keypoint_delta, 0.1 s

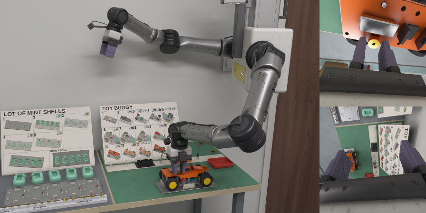R -236 163 1558, -29 95 -12, -37 0 93, 94. L 91 620 1330, 0 100 0, 95 0 31, 26. Base. Camera 1496, 1 25 97, 100 -2 0

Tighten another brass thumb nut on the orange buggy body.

R500500500 L499495501493500513508500485 B500500500
